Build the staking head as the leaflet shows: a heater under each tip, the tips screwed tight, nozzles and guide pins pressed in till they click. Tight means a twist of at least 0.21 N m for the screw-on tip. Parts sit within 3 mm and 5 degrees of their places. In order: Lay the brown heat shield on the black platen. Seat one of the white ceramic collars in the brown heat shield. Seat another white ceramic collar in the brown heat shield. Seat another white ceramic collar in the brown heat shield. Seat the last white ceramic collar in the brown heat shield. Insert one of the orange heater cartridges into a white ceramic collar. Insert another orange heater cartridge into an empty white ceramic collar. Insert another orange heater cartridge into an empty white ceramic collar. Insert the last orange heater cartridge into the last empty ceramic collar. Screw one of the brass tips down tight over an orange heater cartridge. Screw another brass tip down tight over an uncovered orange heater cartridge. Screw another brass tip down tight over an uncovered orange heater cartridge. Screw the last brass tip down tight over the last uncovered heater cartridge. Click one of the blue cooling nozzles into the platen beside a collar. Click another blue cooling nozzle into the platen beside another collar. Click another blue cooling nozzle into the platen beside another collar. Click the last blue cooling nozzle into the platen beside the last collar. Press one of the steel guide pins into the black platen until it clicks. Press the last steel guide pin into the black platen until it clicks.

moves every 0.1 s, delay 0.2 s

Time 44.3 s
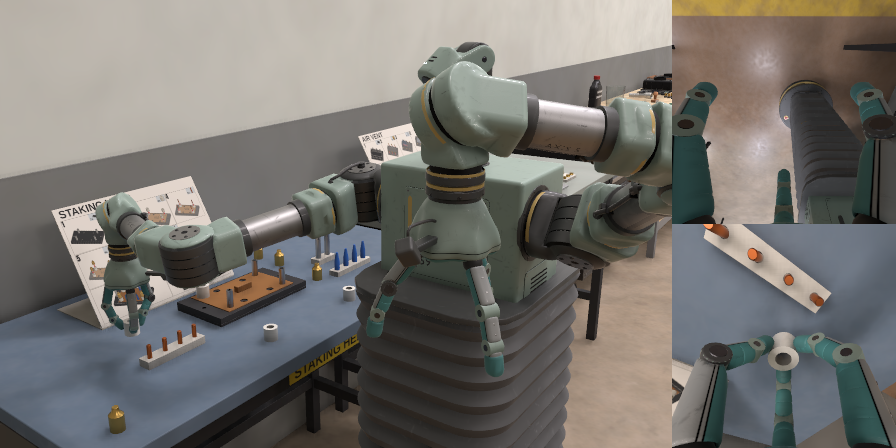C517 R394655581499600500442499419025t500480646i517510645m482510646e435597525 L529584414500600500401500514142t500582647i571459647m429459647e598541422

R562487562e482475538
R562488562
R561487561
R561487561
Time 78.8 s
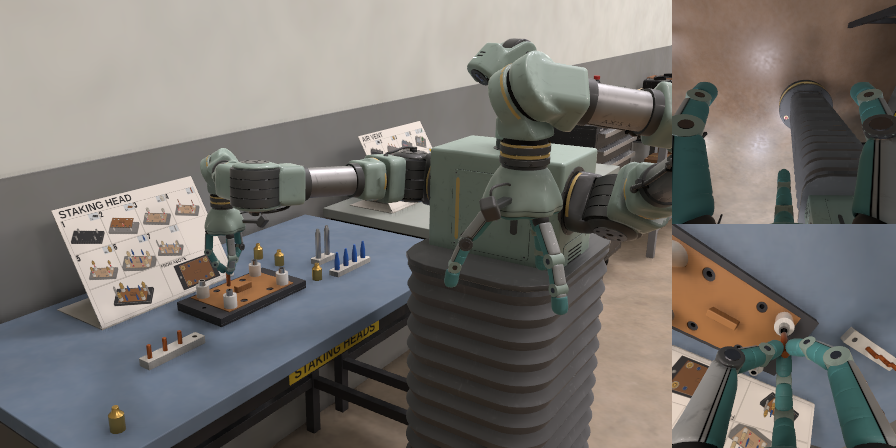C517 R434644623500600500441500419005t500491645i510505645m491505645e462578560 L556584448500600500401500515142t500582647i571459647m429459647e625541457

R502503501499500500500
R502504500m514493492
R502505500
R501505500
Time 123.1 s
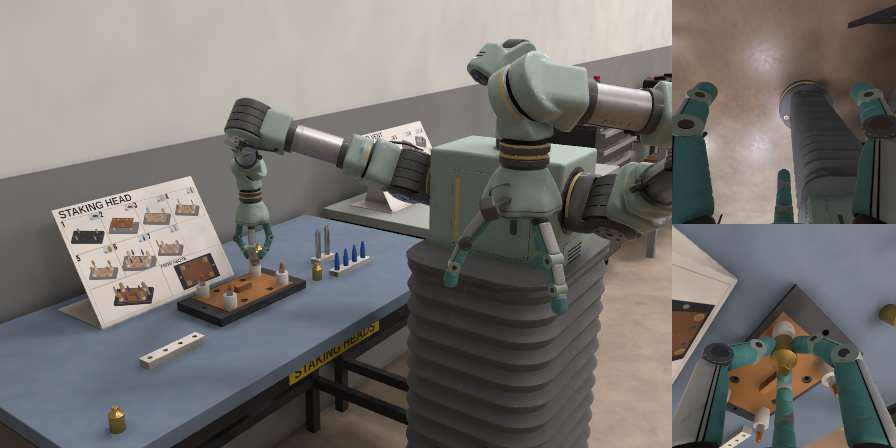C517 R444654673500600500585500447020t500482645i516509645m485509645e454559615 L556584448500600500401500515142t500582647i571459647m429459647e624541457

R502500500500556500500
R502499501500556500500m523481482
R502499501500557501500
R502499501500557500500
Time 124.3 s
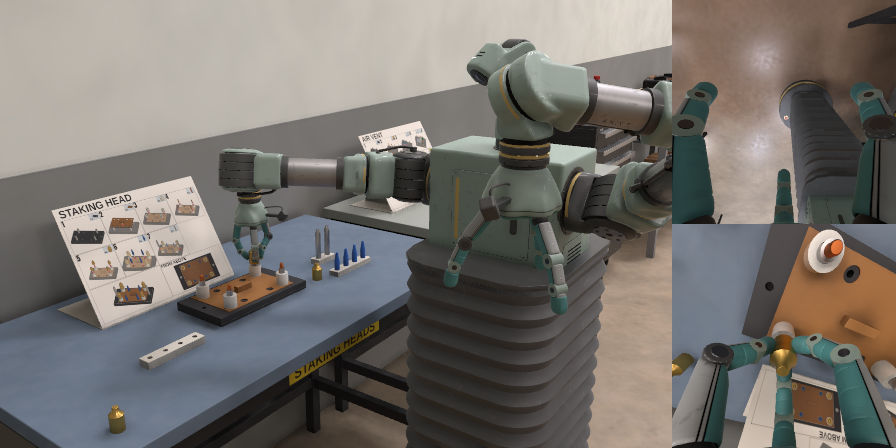C517 R444655673501600500417501445020t500482645i516509645m485509645e449583605 L556584448500600500401500515142t500582647i571459647m429459647e624541457

R502499500500556500500
R502499500500556500500
R502499500501556500500
R502499500501556500500
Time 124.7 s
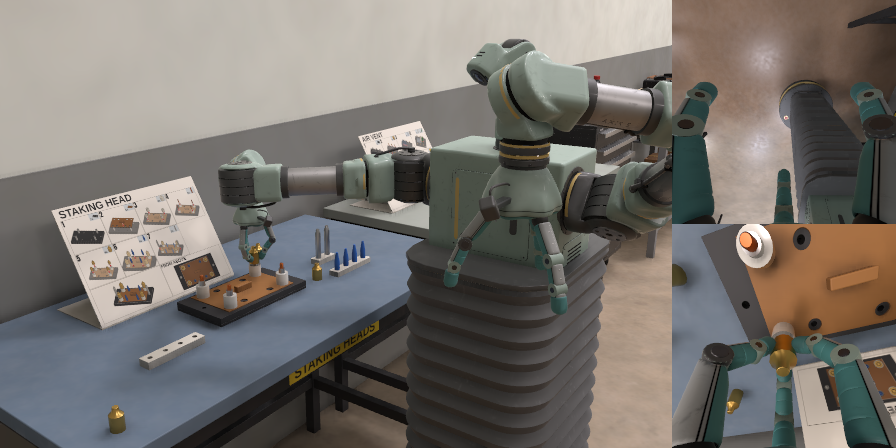C517 R444655673501600500400501506020t500482645i516509645m485509645e449591604 L556584448500600500401500515142t500582647i571459647m429459647e625541457

R502499500501557501500t500523487i478484485m522480482
R502500500500557501500
R502499500500556501500
R502499500500556500500
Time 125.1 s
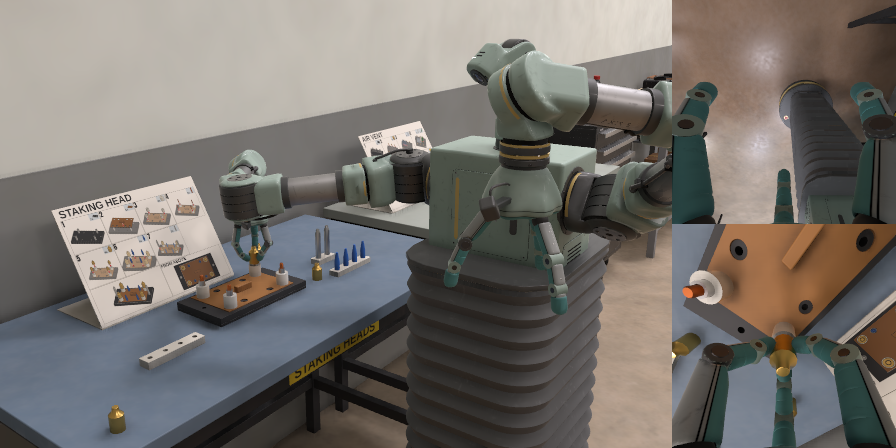C517 R444655673501600500419501558020t500482645i516509645m485509645e450597604 L556584448500600500401500515142t500582647i571459647m429459647e625541457

R502499500500556500500
R502500500500556500500
R502500500500556500500
R502499500500557500500
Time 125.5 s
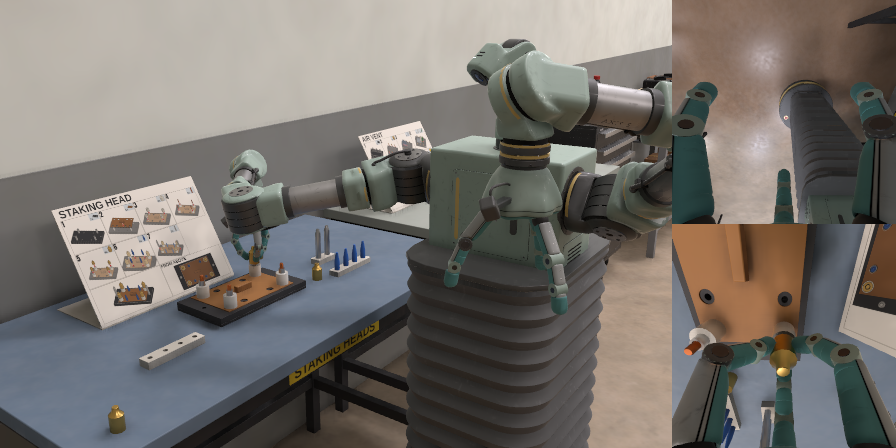C517 R444655674501600500477500597020t500482645i516509645m485509645e451606605 L556584448500600500401500515142t500582647i571459647m429459647e624541457

R501499500500557500500
R501499499500550500500
R501499499501533500500
hold
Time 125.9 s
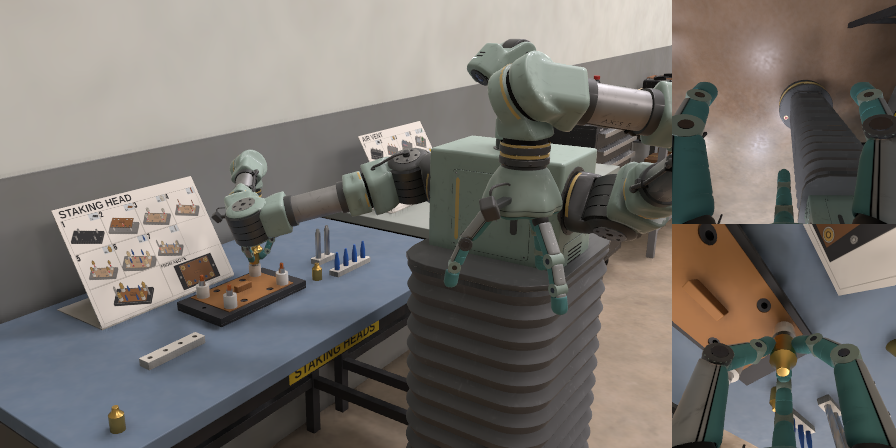C517 R444655674501600500533500594020t500482645i516509645m485509645e453611607 L556584448500600500401500515142t500582647i571459647m429459647e624541457

R501499500
hold
hold
R501499500500497500500t500519490i481487488m520483485
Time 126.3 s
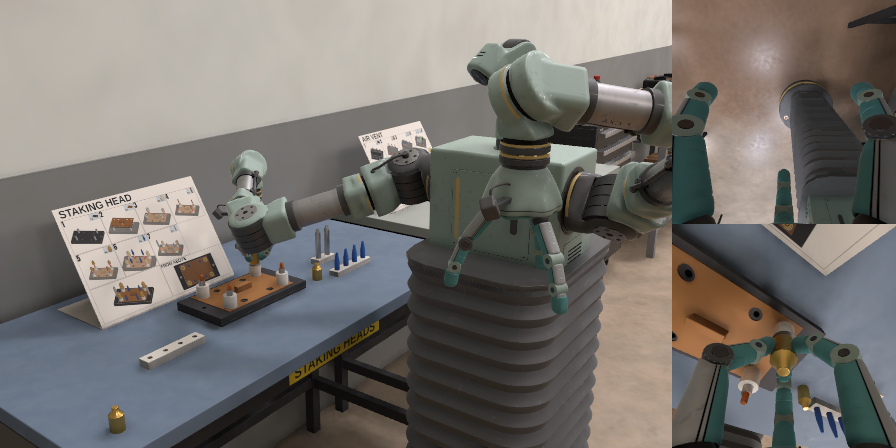C517 R444655673501600500559499581020t500482645i516509645m485509645e454615607 L556584448500600500401500515142t500582647i571459647m429459647e624541457

R501500500499494500500t500508496i492494496m509492495
R501500500499492500500t500499500i501500500m499500500
R501500500500488500500t500498500i502500500m499501500
R501500500500469500500t500497500i503501500m498501500
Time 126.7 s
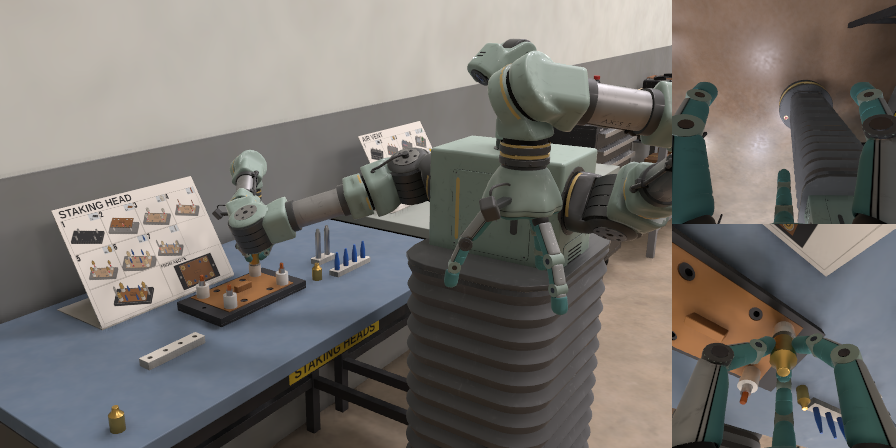C517 R444655674501600500557499582021t500481645i516509645m484509645e454614607 L556584448500600500401500515142t500582647i571459647m429459647e624541457

R501499499500449500500t500497500i503501500m497502500
R502498500499433501500t500491500i508505500m492505500
R502498500499426500500t500492501m492505501
R502498500499424500500i506504501
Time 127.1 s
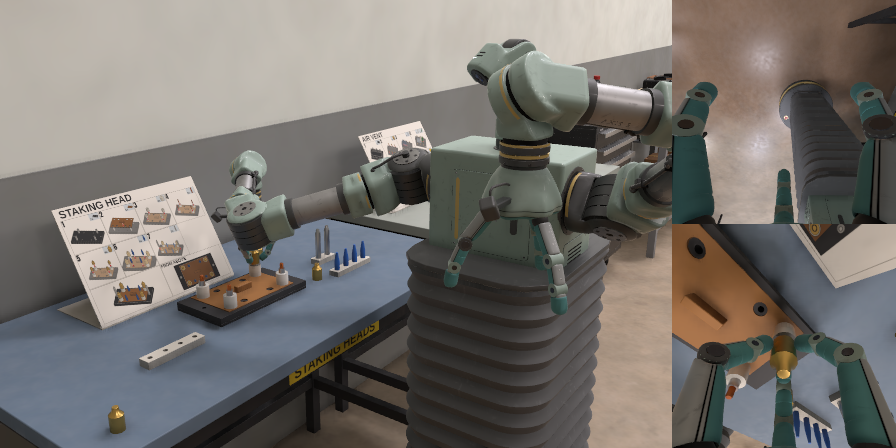C517 R444655673501600500530500595028t500478645i519511646m481510646e453612606 L556584448500600500401500515142t500582647i571459647m429459647e624541457

R501498500500423500500t500498501e494469494
R501498500500423501500
R501498500500423501500t500499500
R501498500500423500500
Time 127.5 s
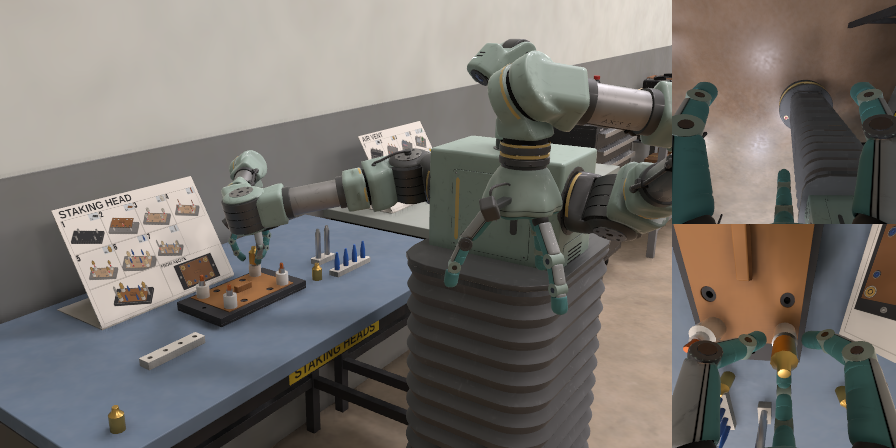C517 R444655673501600499439501579045t500470646i526515646m474515646e450599605 L556584448500600500401500515142t500582647i571459647m429459647e624541457

R501499500500423500500
R501499500500423500500
R502499500500423500500
R502498500500423500500
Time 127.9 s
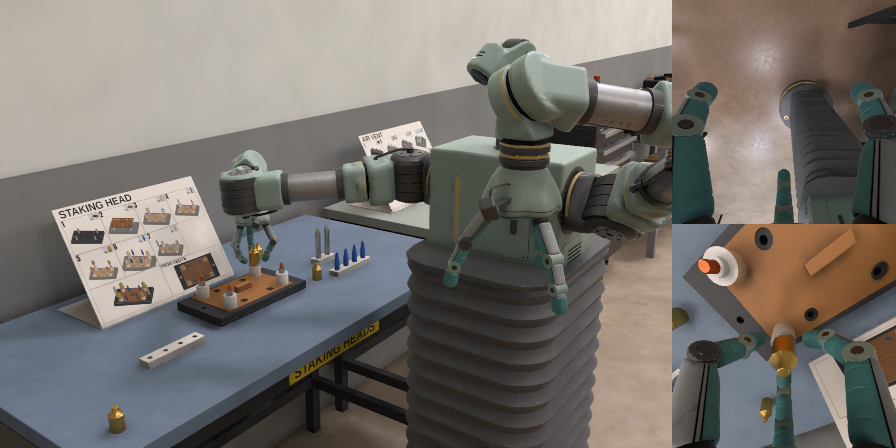C517 R444655673501600500401501515045t500469646i527515647m474515646e449592604 L556584448500600500401500515142t500582647i571459647m429459647e624541457

R502498500500423500500
R501498500500423500500
R501498500501423500500
R501498500501423500500e504468506
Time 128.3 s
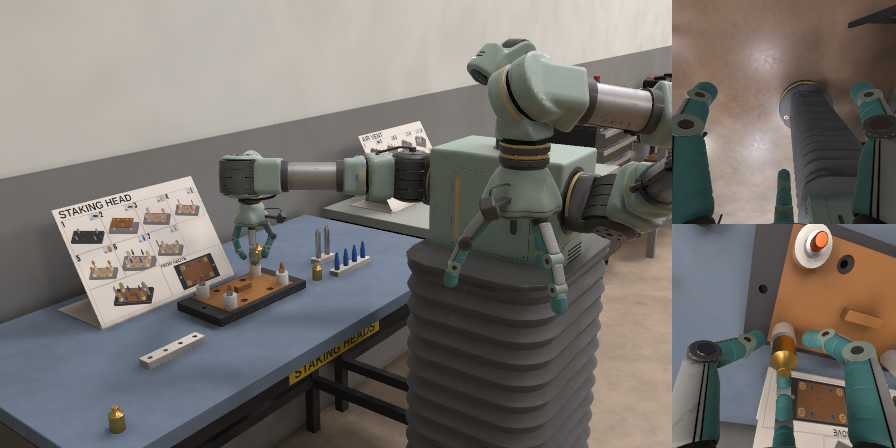C517 R444655673500600500425500434045t500469646i527515647m474515646e449583605 L556584448500600500401500515142t500582647i571459647m429459647e624541457

R502498500500423500500t500503500i497498500m503498500
R502498500500423500500t500504500i496497500m504498500
R502498500500423500500t500504500
R501499500500423500500t500505499i493496498m507496498
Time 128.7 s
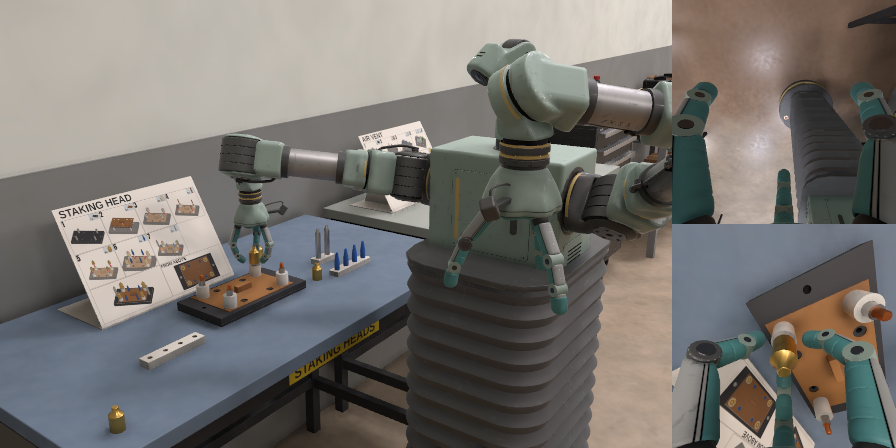C517 R444655673500600500514500401042t500471646i525515647m475514647e451570609 L556584448500600500401500515142t500582647i571459647m429459647e624541457

R501499500500423500500t500501500i499500500m501499500
R501498500500424500500t500505498i493496497m507496497
R502498500500424500500t500502501i498499501m502499501
R502498500500423501500t500503501i498499501m502499501
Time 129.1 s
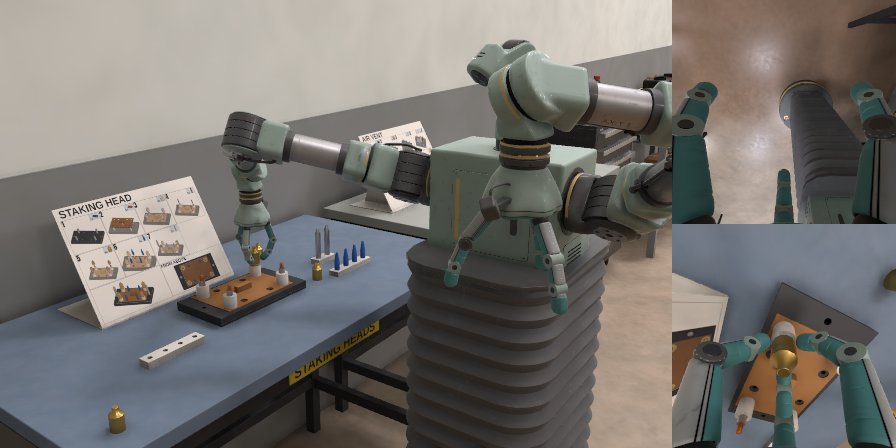C517 R444655673500600500579500439032t500475646i520512646m480512646e453563613 L556584448500600500401500515142t500582647i571459647m429459647e624541457

R501498500500427501500t500502501i503502501m501499501
R501498500500450500500t500504500m503498500
R501499500500477500500t500505500i502501500m504498500
R501499501500497500500m500501500
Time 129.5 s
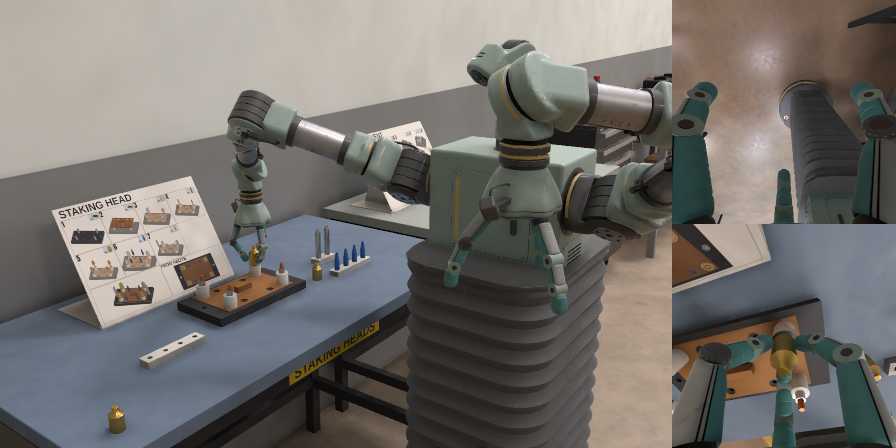C517 R444655673499600500598501520027t500478646i519511646m482510646e457553620 L556584448500600500401500515142t500582647i571459647m429459647e624541457

R502499500500509500500t500504498i494496498m506497497
R502499501500530500500t500513493i482490491m518490490
R502499501500551500500t500520488i473485483m527484481
R502498501500568500500t500516491i480490488m521487486
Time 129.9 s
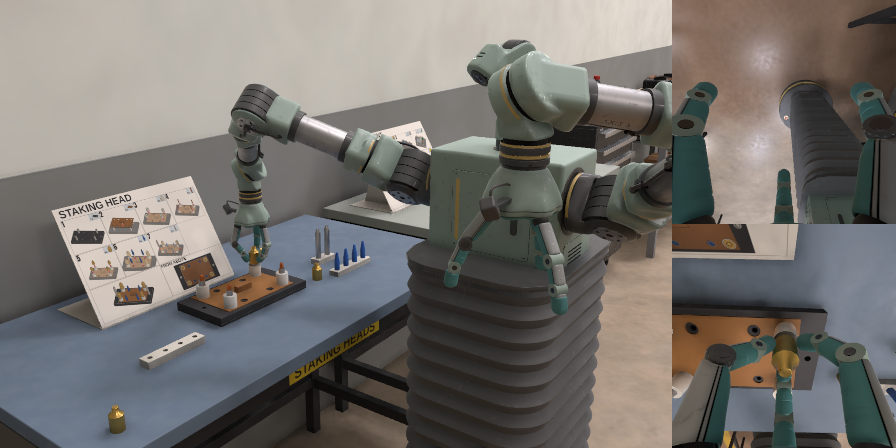C517 R444655673500600500594501534023t500481646i519510646m484510646e457552620 L556584448500600500401500515142t500582647i571459647m429459647e624541457

R502498500500574500500t500517491i479490488m522486485
R502498500501577500500t500519490i476489486m525484483
R502498500501577500500t500521488i474488483m527483480
R502498500500577500500
